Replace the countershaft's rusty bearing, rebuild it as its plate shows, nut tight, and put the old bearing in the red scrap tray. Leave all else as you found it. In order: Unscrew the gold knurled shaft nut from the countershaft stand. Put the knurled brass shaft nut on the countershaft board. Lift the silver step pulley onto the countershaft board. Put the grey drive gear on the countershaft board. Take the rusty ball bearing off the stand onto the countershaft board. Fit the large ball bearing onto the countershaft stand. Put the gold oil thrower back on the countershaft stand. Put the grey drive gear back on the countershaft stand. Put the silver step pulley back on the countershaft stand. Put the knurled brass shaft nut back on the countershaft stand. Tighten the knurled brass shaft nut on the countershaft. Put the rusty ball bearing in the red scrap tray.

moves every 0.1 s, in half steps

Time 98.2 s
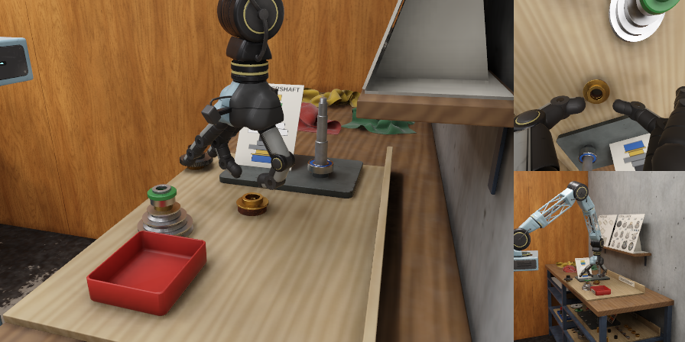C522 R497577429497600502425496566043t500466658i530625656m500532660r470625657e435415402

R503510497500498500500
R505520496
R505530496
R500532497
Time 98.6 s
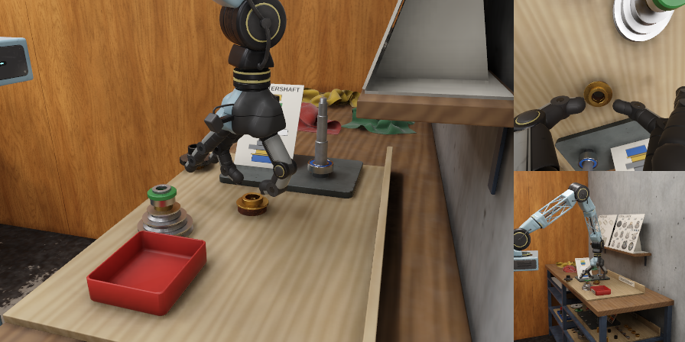C522 R498581428497600502424496565043t500466658i530625656m500532660r470625657e438418401

R499526498
R498516501
R500510503
hold
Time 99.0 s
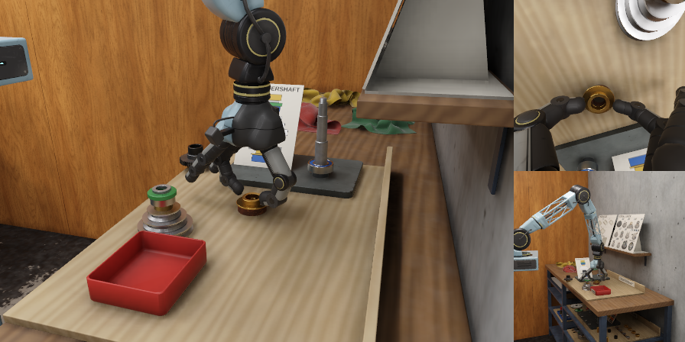C522 R497586428497600502425496565043t500466658i530625656m500532660r470625657e440421402

R500502500
hold
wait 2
Rt500505500m500497500
Rt500508500m500493500
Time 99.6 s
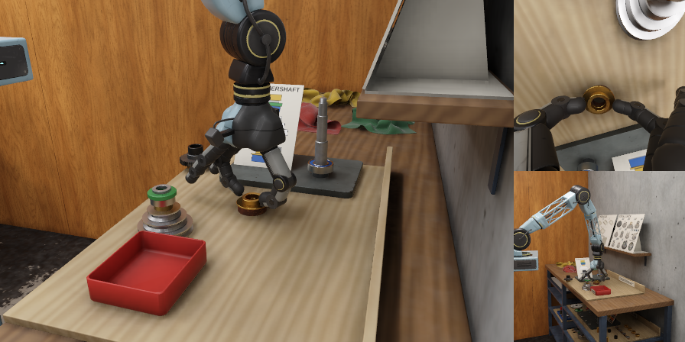C522 R497586428497600502424496565042t500466658i530625656m500531660r470625657e440421402

Rt500511500m500490500
R500502500t500504500m500495500
Rt500498500m500499500
R499502498t500499499i500497503m500495498r500497503
Rt500500499i500493506r500495505
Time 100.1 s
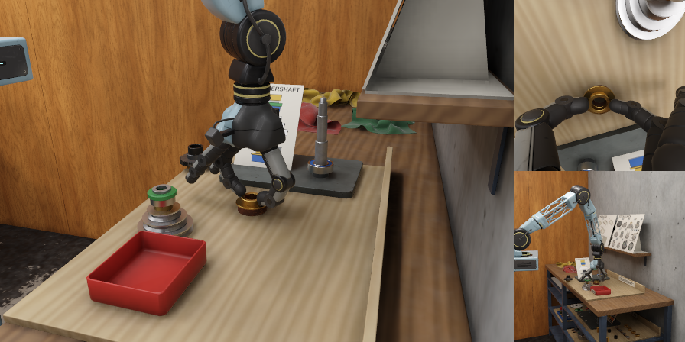C522 R497586428497600502424496565032t500471658i530625657m500526660r470624657e440421402

Rt500503499i500493506m500494498r500493506
Ri500493505r500493506
Ri500494505r500496503
Ri500494504r500496503
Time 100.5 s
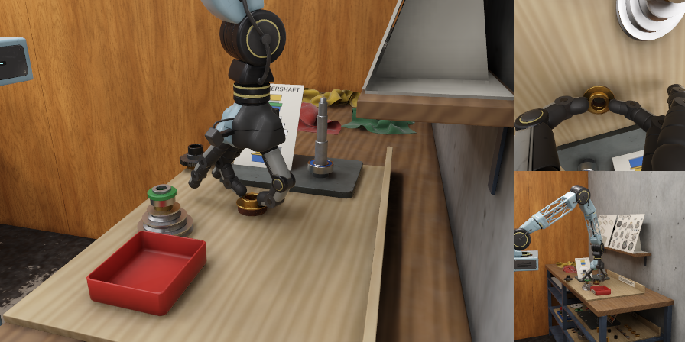C522 R497586428497600502424496565030t500471658i530616664m500525660r470617664e440421402

Ri500495503
R500500500i500498502r500497502
R500488500i500499501r500497502
R503470503500502500500
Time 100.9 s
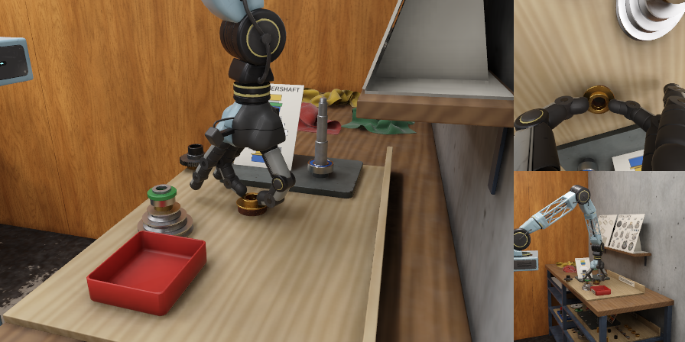C522 R498585428497600502424496565030t500471658i530612667m500524660r470613666e439420402

R509444511500514500500t500504498i500501499m500495498r500497502
R518422522500528500500t500505498i500499500m500494498r500496502
R529412533500546500500i500497502m500493498r500495503
R538414544500558500500t500506498i500494504m500492497r500494504
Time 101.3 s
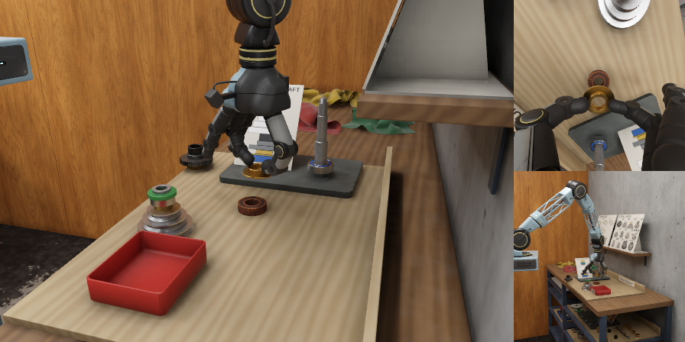C522 R501570432498600503440497580030t500472658i530610668m500525660r470609669e433412406

R547418552500564500500i500493504m500491496r500493504
R553422555500564500500t500507497i500494503m500490496r500493504
R556426555500562500500i500494503m500489496r500494503
R558432558500562500500i500493503r500494503e499492565
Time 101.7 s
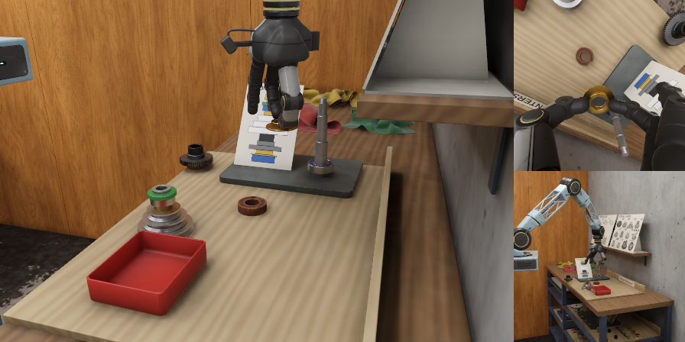C522 R513553444500600503484497599029t500472658i530602672m500525661r470601673e431406418

R564436559500562500500i500493503m500489495r500495502e505500566
R566444559500558500500e511510561
R563464555500548500500i500497502r500497501
R556482547500534500500
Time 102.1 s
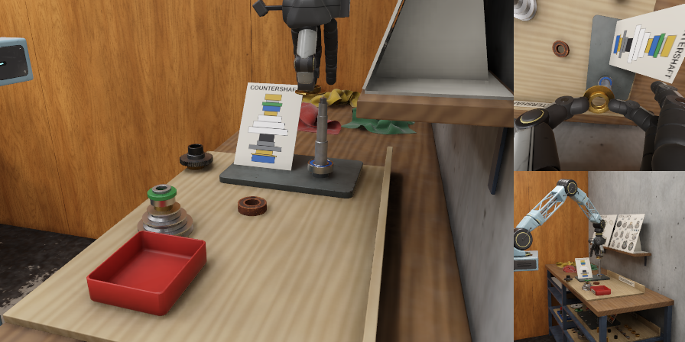C522 R527541456501600503527497596029t500472658i530596675m500524661r470596676e433408431

R537502529500520500500
R517514515
R505516503
R501510502
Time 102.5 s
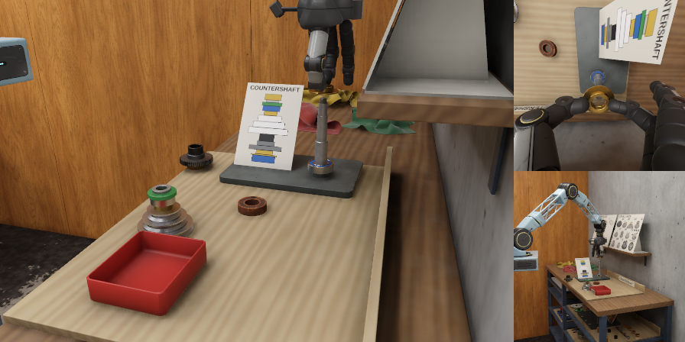C522 R532543461500600502536498593029t500472658i530595676m500524661r470595676e437413435

hold
hold
hold
hold
hold
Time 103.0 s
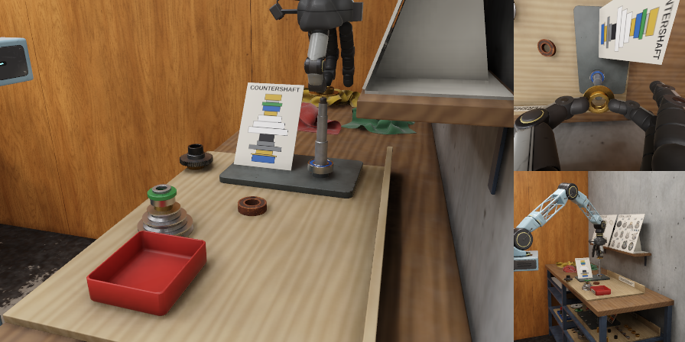C522 R532544461501600502536497593029t500472658i530595676m500524661r470595676e437413435

R499512498500502500500
R497528497
R499546498
R502558499
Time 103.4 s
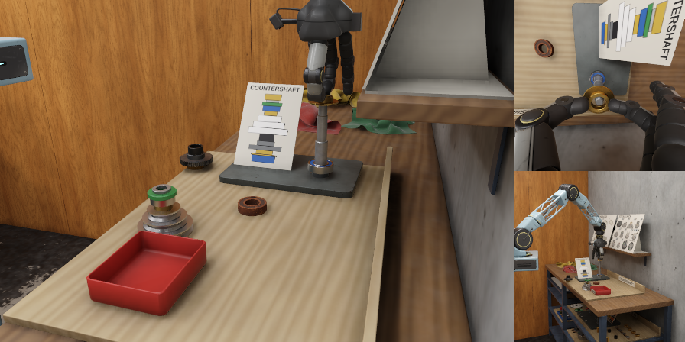C522 R532548461501600502536497593029t500472658i530595676m500524661r470595676e439415435

R500564500
R499564498
R499558498
R500552500
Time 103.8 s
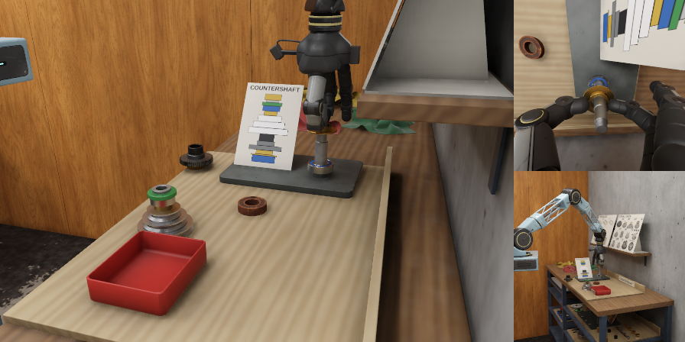C522 R532563460500600502536498593029t500472658i530595676m500524661r470595676e444422435

R500538500
R497524500
R499512498
R500506497
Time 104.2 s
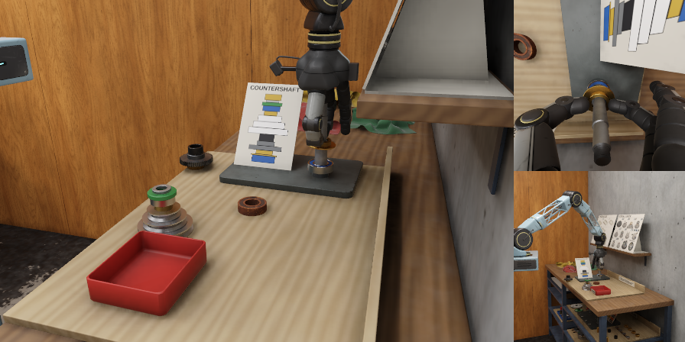C522 R532570461501600502536497593029t500472658i530595676m500524661r470595676e446426436

hold
R499500498
hold
hold
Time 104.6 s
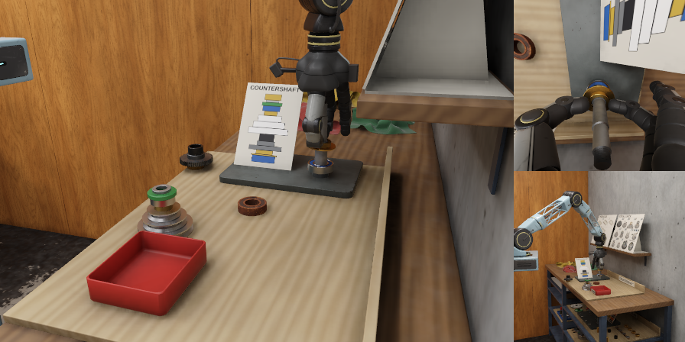C522 R532570461501600502536497593029t500472658i530595676m500525661r470595676e446426436

R500510500
R500520500
R502522499
R499516498
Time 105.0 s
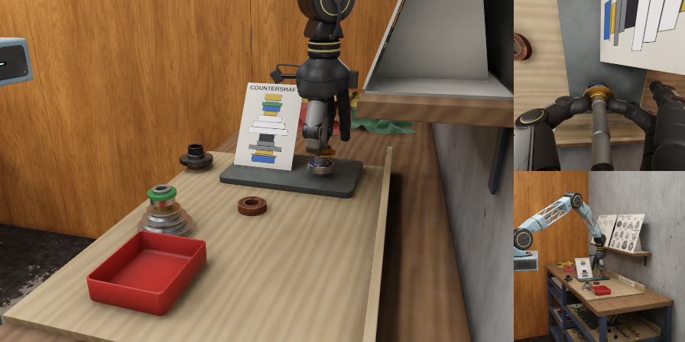C522 R532574461501600502536498593029t500472658i530595676m500524661r470595676e448428436

R499510498
R502506499
hold
hold
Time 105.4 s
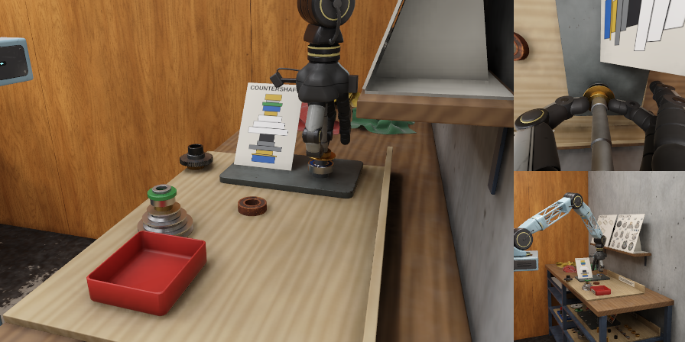C522 R532575461501600502536497593029t500472658i530595676m500524661r470595676e448429436

hold
R499502498t500503499m500494498
R499502498500498500500t500501500m500499500
Rt500499500m500501500
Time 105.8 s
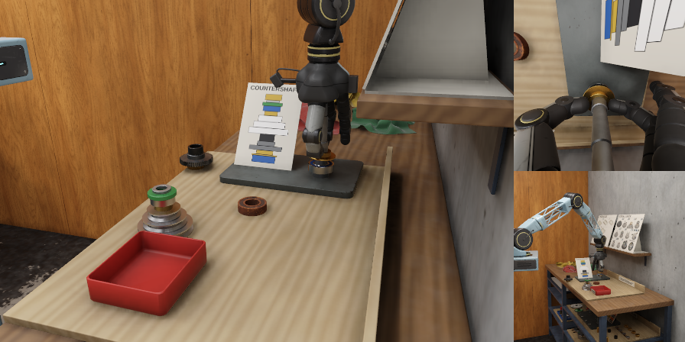C522 R532575461501600502536497593029t500472658i530595676m500525661r470595676e448429436

hold
Rt500497500i500507497m500503500r500507497
Rt500494500i500517491m500506500r500516492
Rt500493500i500518489m500508500r500517491
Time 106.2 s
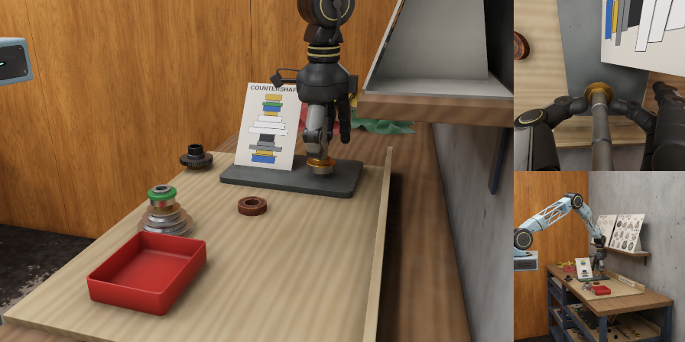C522 R532575460501600502536498593035t500469658i530602673m500527661r470602673e448429436

Ri500515490m500506499r500516489
Ri500513490r500514489
Rt500499500i500511491r500511491
Rt500499500i500507494m500501500
